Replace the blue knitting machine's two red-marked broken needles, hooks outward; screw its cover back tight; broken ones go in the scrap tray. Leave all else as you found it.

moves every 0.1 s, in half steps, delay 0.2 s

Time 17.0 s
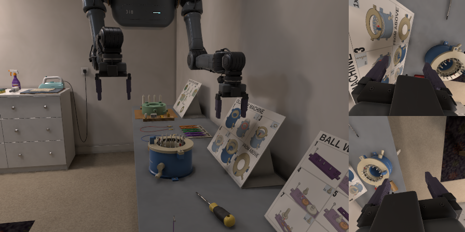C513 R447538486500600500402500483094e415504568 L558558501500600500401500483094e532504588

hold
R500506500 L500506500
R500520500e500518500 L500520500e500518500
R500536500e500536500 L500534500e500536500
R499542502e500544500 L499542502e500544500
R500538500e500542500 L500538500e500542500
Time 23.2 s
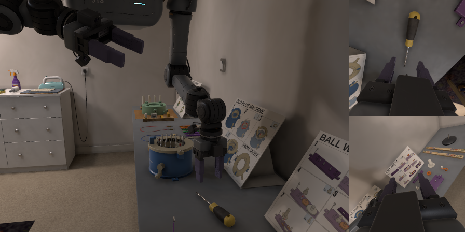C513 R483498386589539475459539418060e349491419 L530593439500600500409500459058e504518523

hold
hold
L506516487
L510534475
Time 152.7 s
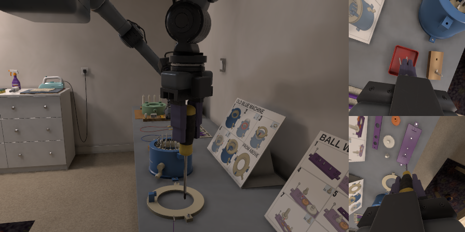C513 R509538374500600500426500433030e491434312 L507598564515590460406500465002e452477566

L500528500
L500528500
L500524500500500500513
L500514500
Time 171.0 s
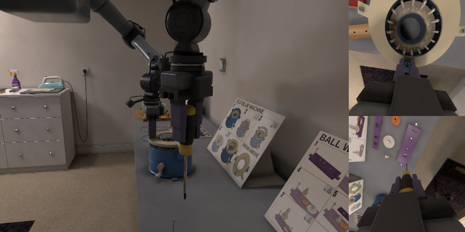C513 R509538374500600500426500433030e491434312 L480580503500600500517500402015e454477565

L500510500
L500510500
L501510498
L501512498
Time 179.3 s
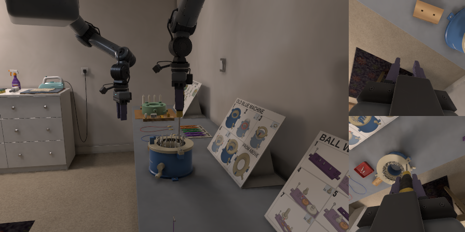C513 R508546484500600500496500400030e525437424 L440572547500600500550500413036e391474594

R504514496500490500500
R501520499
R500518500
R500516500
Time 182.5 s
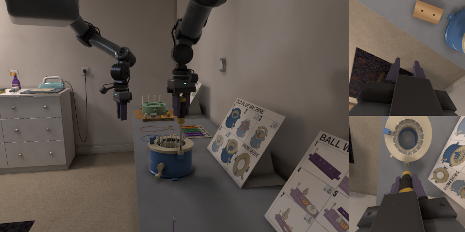C513 R509552483500600500591500542030e523455417 L440572547500600500550500413036e391474594

R500504500500606500500e500500500
R500504497501606501500e501494499
R500502497501596501500
R499496499500546500500
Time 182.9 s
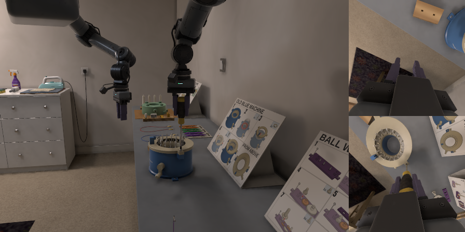C513 R509552483500600500593500463030e523454417 L441572547500600500550500413036e391474594

R500490503499486501500e500500500
R500490503499436501500e501494501
R499496501500406500500e503488503
R499500501500394500500
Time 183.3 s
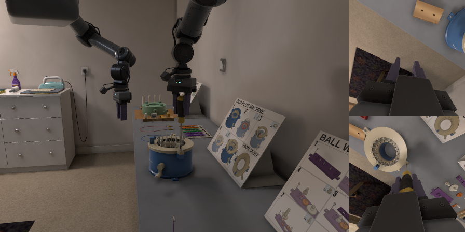C513 R509550483500600500594500465030e523455416 L440572547500600500550500413036e391474594

R499500501500392500500
R499498501500392500500e504478507
R499500499500392500500
R497500497501392499500e504472507
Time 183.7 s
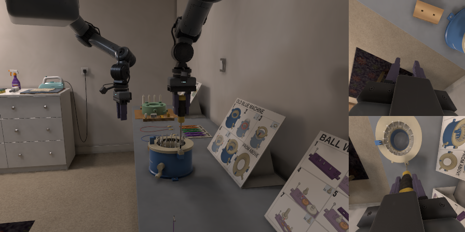C513 R508550483500600500589500545030e524451418 L440572547500600500550500413036e391474594

R499500499500392500500
R500498500500392500500
R500498500500392500500
R500500497500392500500
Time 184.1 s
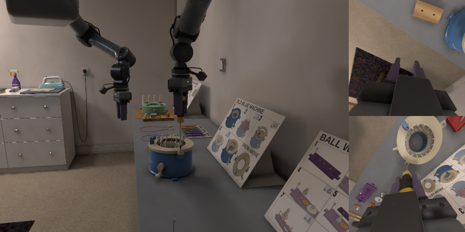C513 R508550483500600500526500596030e525446420 L440572547500600500550500413036e391474594

R499500499500392500500e502472513
R500500497500390500500
R501498499500390500500
R503498497501392501500
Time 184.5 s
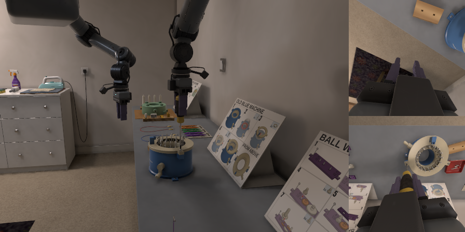C513 R508550482500600500445500584030e525440423 L440572547500600500550500413036e391474594

R501500499500392500500
R501500499500392500500e499490504
R501498501500392500500
R501500499500392500500e501498499 Le500498500
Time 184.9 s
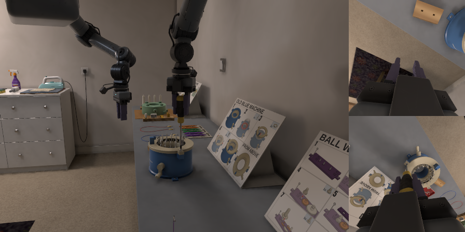C513 R508550482500600500401500516030e525437425 L440572547500600500550500413036e391474594

R501500501500392500500
R503500500500392500500e501502496 Le501500499
R501500501500396500500
R501508499500422500500
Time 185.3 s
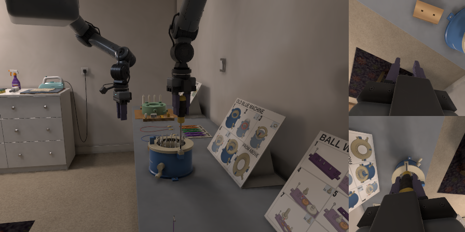C513 R509550482500600500422500437030e525436425 L440572547500600500550500413036e391474594

R501512501500452500500
R500510500500478500500
hold
hold
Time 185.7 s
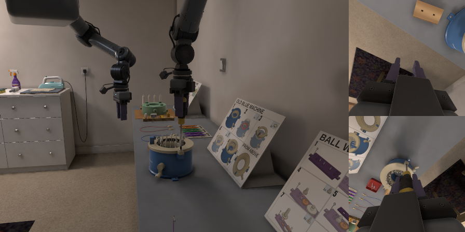C513 R509552482500600500455500411030e524435427 L441572547500600500550500413036e391474594

R500506500500544500500
R499504499500590500500
R497504497501606499500
R497504497501608499500
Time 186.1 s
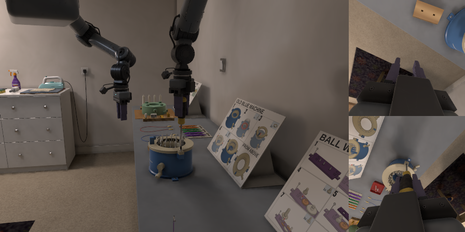C513 R509552482500600499428499430030e525438426 L440572547500600500550500413036e391474594

R497504500500608500500
R497504500500608500500
R499504501500610500500
R500504497501610501500e498520487
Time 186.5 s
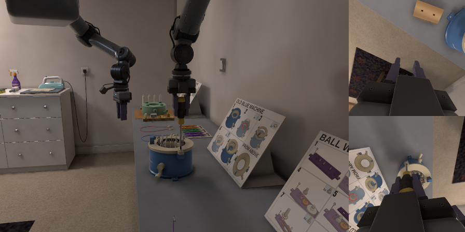C513 R508552482500600500400500504030e525444422 L440572547500600500550500413036e391474594

R500504497501608501500
R497504500500608500500
R496504502499608499500
R497504500500608500500
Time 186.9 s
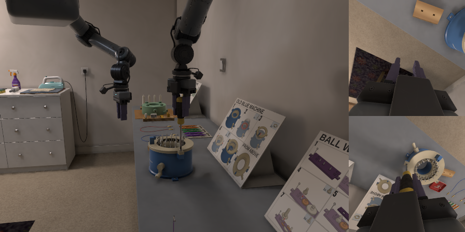C513 R508552482500600500435500576030e524449419 L440572547500600500550500413036e391474594

R500504500501608501500
R503504500500608503500
R500504503499610501500e496520496
R500504500500610500500e499504501
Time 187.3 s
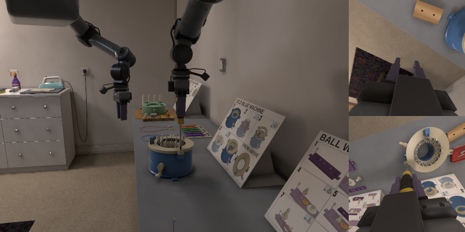C513 R508552483500600500511500599030e523454417 L440572547500600500550500413036e391474594

R500504500500608500500e501496501
R500504500500608500500
R500504500500608500500e500500500
R500504500500608500500
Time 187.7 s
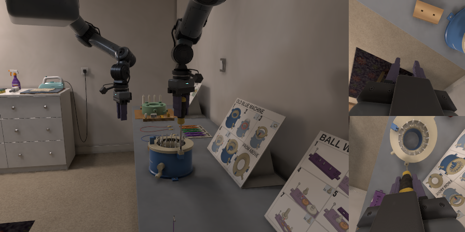C513 R509552483500600500580500560030e523455417 L440572547500600500550500413036e391474594

R500504500500608500500e499506499
R500504500500608500500e501496499
R501504499501608501500
R500502497501598501500e498508493
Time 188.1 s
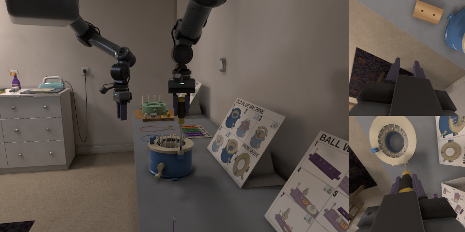C513 R509552483500600500598500483030e523455417 L440572547500600500550500413036e391474594

R500496500500546500500e504484501
R499490501500486500500e506472508
R499490501500438500500e506470508
R499496499500406500500e504474510
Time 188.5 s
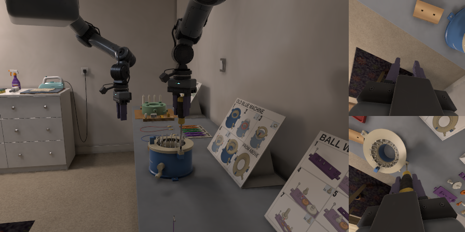C513 R509551483500600500587500451030e524452417 L440572547500600500550500413036e391474594

R497500500500394500500
R499500501500392500500
R500500500500392500500
R500498500500392500500
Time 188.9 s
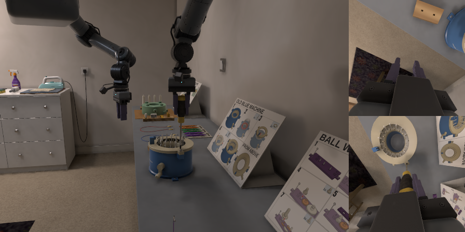C513 R508551483500600500597500526030e524448419 L440572547500600500550500413036e391474594

R499498499500392500500
R499500501500392500500
R499500499500392500500
R498500496501392499500e502474507
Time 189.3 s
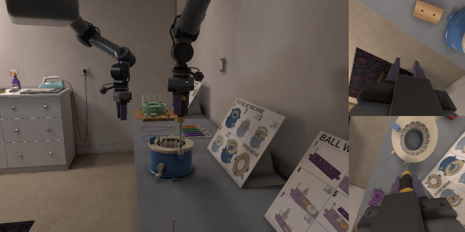C513 R508550483500600500546500589030e525444422 L440572547500600500550500413036e391474594

R497498497501392499500
R500498500500392500500
R501500499500392500500e499472516
R501500499500392500500e500482508 Le499500501
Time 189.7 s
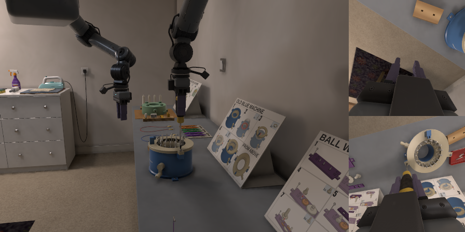C513 R508550482500600500464500593030e525439424 L440572547500600500550500413036e391474594

R500498497500392500500e499496501
R501500499500392500500e500502497 Le500500500
R503500500500392500500e501500499 Le500500500
R501500499500392500500e499500499
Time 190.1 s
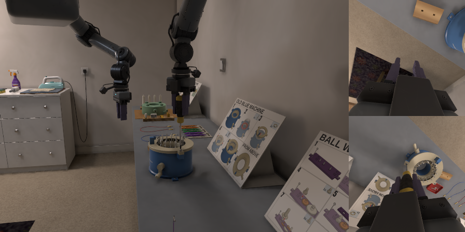C513 R508550482500600500407500536030e525436425 L440572547500600500550500414036e391474594

R503500500500392500500e501498499 Le500500500
R503500500500392500500e500498500 Le501500499
R501498501500392500500e500502497 Le501500499
R501500501500396500500e500504497 Le500500500
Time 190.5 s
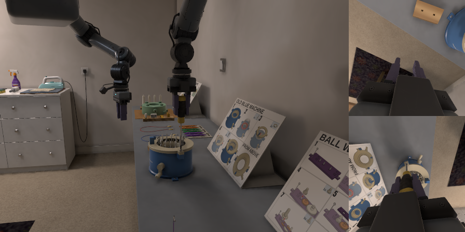C513 R509550482500600500411500455030e525436425 L440572547500600500550500413036e391474594

R500508500500420500500
R500514500500450500500
R501508501500476500500
R500504500
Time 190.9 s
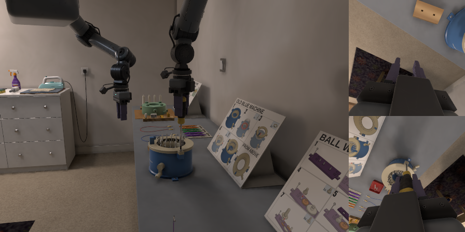C513 R509552482500600500452500412030e525437426 L440572547500600500550500413036e391474594

hold
hold
R500504500500546500500
R499504499500592500500
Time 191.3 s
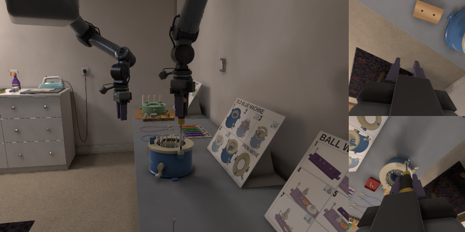C513 R509552482500600500456500410030e525436426 L440572547500600500550500413036e391474594

R497504497501608499500
R497504497501608499500
R497504500500608500500
R497504500500610500500e500522486
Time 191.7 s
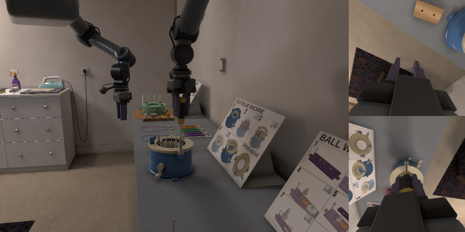C513 R509552482500600500407500464030e525442422 L440572547500600500550500413036e391474594

R499504501500608500500
R500504497501608501500
R500504497501608501500
R499504501500608500500
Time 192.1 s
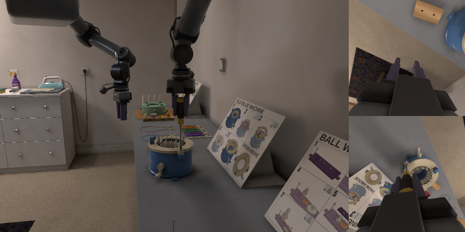C513 R508552482500600500410500544030e524447420 L440572547500600500550500413036e391474594

R500504500499610501500e496520499
R497504500500610500500
R500504500500608500500
R499504501500608500500
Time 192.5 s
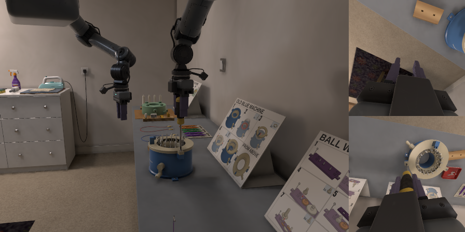C513 R508552483500600500471500596030e524452418 L441572547500600500550500414036e391474594

R501504501499610501500
R499504501500608500500e500502500
R500504500500608500500e501494501
R501504499501608501500e500502497
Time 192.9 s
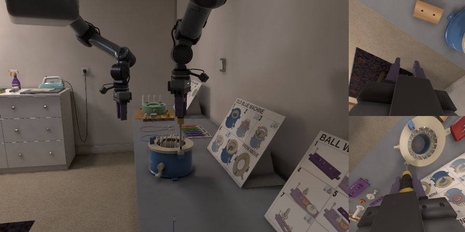C513 R508552483500600500550500587030e523455417 L440572547500600500550500413036e391474594

R501504499501608501500e500500500
R500504500500608500500
R499504499500608500500e499502501
R500504500500608500500e501494501
